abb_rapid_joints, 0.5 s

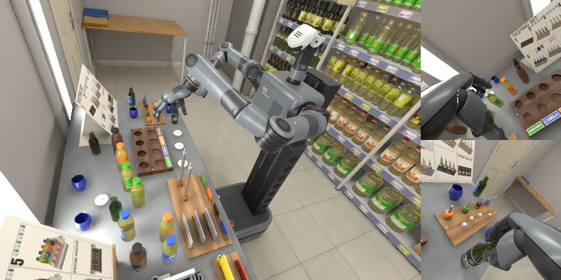R joints 38 95 -62 131 47 -87 127, 470 -405 126, -1 0 -100, 34 -94 0, 13, tips 17 34 123, 25 65 124, 6 61 124, -13 40 61. L joints 89 40 -58 85 -118 88 -120, 598 -29 338, 0 0 -100, -100 0 0, 96, tips 17 13 122, 29 -106 123, 6 -107 125, -18 -107 121. Torso joints 685. Base. Camera 780 651 815, -38 -67 -64, -92 36 17
T_ROB_R: MoveAbsJ [38.2,94.9,-62.3,131.0,46.9,-86.9,127.1], vmax, fine, tool0;
T_ROB_R: g_MoveTo 12.7;
T_ROB_R: Set_thumb [16.7,33.6,122.7];
T_ROB_R: Set_index [25.1,64.5,124.0];
T_ROB_R: Set_middle [5.6,61.2,123.8];
T_ROB_R: Set_ring [-13.2,40.3,61.3];
T_ROB_L: MoveAbsJ [89.3,40.3,-57.9,84.9,-118.0,88.4,-120.3], vmax, fine, tool0;
T_ROB_L: g_MoveTo 96.0;
T_ROB_L: Set_thumb [16.8,12.6,122.0];
T_ROB_L: Set_index [29.1,-106.0,123.5];
T_ROB_L: Set_middle [5.6,-106.9,124.6];
T_ROB_L: Set_ring [-18.0,-107.0,121.0];
Set_torso [684.6];
Set_base [0.0,0.0,0.0];

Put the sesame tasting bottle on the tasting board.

T_ROB_R: MoveAbsJ [39.5,95.5,-61.1,131.4,47.6,-86.5,123.5], vmax, fine, tool0;
T_ROB_R: g_MoveTo 0.3;
T_ROB_R: Set_thumb [20.0,56.7,113.5];
T_ROB_R: Set_index [24.1,51.7,120.1];
T_ROB_R: Set_middle [5.6,50.4,119.2];
T_ROB_R: Set_ring [-13.3,41.3,57.9];
T_ROB_L: MoveAbsJ [89.3,40.3,-57.9,85.0,-118.0,88.4,-120.3], vmax, fine, tool0;
